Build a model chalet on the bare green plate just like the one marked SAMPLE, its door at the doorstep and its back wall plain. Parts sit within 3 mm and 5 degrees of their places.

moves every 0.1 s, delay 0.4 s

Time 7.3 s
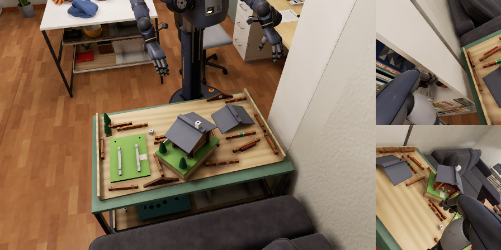C548 R467711540500600500553500415096t515488623i521606624m504606625r487607622l472604602e431612617 L607700550500600500447500585096t515512623i521394624m504394625r487393622l472396602e631691632

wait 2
Ri501500500r500489501l500498501
Ri502500500m501500500r500458494l502476507
Rm502500500r502436467l506446496
Rm502500500r503448447l507438468
Ri501500500r502476456l504462454
Rl502488462
Rl500500484
Rt500501500i500499500m500499500r500501495l501500494
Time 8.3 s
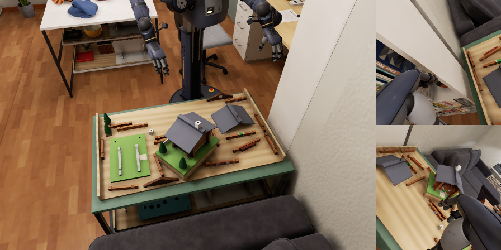C548 R467711540500600500553500415096t515488623i522605624m504606625r487578620l473590608e431612617 L607700550500600500447500585096t515512623i521394624m504394625r487393622l472396602e631691632

Rt500509501i500488501m500491500 L501499508499503500500e508500506
Rt500511501i500485501m500488500 L503498520498508500500e521500517
Rt500515501i500487500m500488500r500500499 L506497535496514500500e532505531
Rt500512500i500489500m500488500 L509495549495520500500
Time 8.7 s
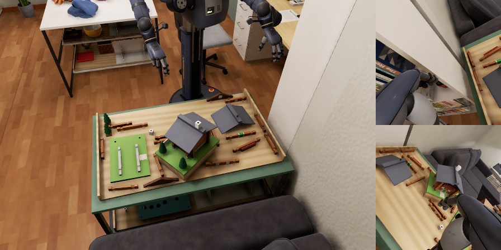C548 R467711540500600500553500415096t515488623i524605624m506606625r490540570l479539562e431612617 L607700550500600500447500585096t515512623i521394624m504394625r487393622l472396602e631691632

Rt500513500i500488500m500488500 L510494559494523500500
Rt500513500i500487500m500488500 L511494565494526500500
Rt500513500i500488500m500488500 L511494567494527500500
Rt500511500i500488500m500488500 L511493567494528500500
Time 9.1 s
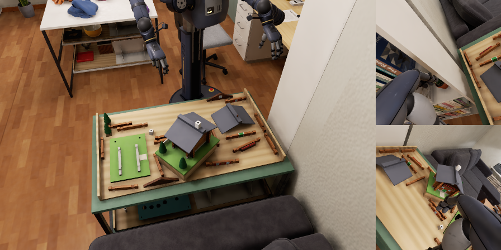C548 R467711540500600500553500415079t515499624i524591625m506595625r490540566l479539559e430613617 L608699558500600497457503590096t515512623i521394624m504394625r487393622l472396602e639692639

Rt500509500i500493500m500488500 L511493566494528500500
Rt500509500i500495500m500493500 L511494565494527501500
Rt500503500i500497500m500495500 L509495559494524501500
Rt500503500m500497500 L508495549495520500500
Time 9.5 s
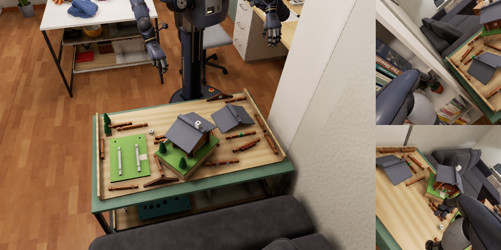C548 R467711540500600500553500415052t515513624i524578625m506582625r490540566l479539559e430613617 L612697581498599488488511599096t515512623i521394624m504394625r487393622l472396602e655699665

Rt500503499i500498499m500497499 L506495536497515500500
Rt501511497i499494498m500494498r500500497l500501498 L504497524498511500500
Rt500503500i500498500m500498500r500500499l500501500 L503499513499506501500
Rt500507499i500497500m500497499r500500498l500500499 L502499505500502501500
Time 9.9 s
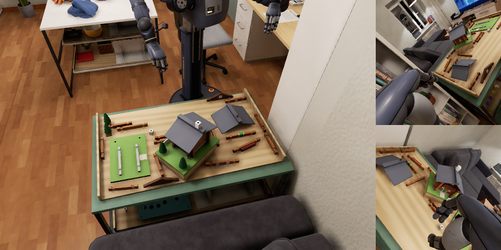C548 R468711540500600500553500415028t515525624i524568625m506569625r490540566l479539559e430613617 L617694611491597479530522593096t515512623i521394624m504394625r487393622l472396602e661698700

Rt499495501i501503501m500502501r500500501l500500502
Rt500496501 L500500500
hold
B500500502
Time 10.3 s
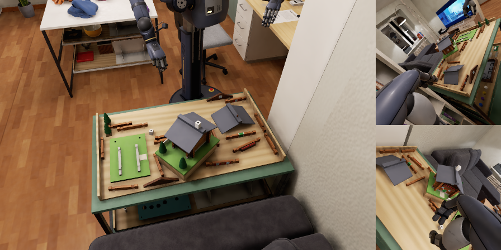C548 R467711540500600500553500415017t516532623i523563624m506564624r490540565l479540558e430613617 L619692623488596476545526585096t515512623i521394624m504394625r487393622l472396602e660695717

Rt500499500 B500500506
B500500512
B500500519
B500500526
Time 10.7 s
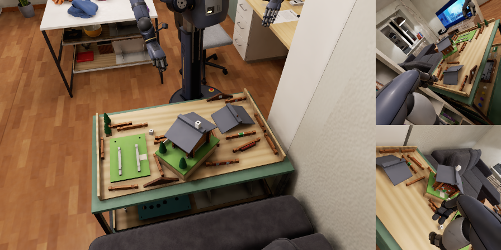C548 R467711540500600500553500415023t515528624i524566625m506566625r490540566l478539560e430612617 L619692623488597477546526585096t515512623i521394624m504394625r487393622l472396602e660695717

R501500500 L501500501 B500500531
B500500537
B500500542
R501499500 B500500548
